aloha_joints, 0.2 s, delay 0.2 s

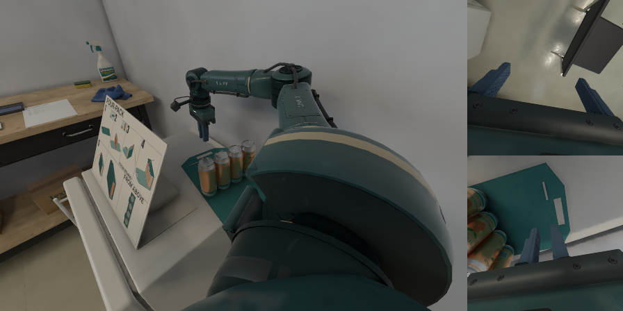R joints 105 74 -113 69 -82 83 -68, 447 -574 118, 1 1 -100, 87 -49 0, 19. L joints 114 1 88 80 66 95 98, 391 545 295, 0 0 -100, 0 100 0, 110. Torso joints 414. Base. Head -63 38. Camera 69 -77 505, 36 -70 -61, -89 -45 0
[1.993, 0.011, 1.540, 1.398, 1.158, 1.663, 1.704, 1.00, 1.827, 1.293, -1.968, 1.196, -1.437, 1.452, -1.179, 0.17, 0.414, 0.000, 0.000, 0.000, -1.100, 0.661]

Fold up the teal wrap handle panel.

[1.994, 0.011, 1.540, 1.399, 1.157, 1.664, 1.703, 1.00, 1.558, 1.063, -1.954, 0.766, -1.285, 1.292, -1.412, 0.17, 0.414, 0.000, 0.000, 0.000, -1.097, 0.661]
